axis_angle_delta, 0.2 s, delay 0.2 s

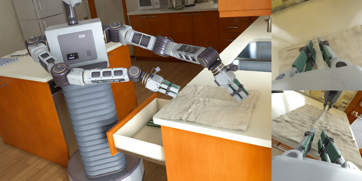R 571 456 964, 50 76 -41, 84 -55 -1, 20. L 784 704 971, 42 48 -77, 75 -66 1, 20. Camera 1808 94 1546, -91 12 -39, 19 97 -14

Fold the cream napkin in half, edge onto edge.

right position: 0.2 0.3 -2.2; rotation: -0.19 -0.97 0.16 0.1
left position: 0.2 -0.1 -2.7
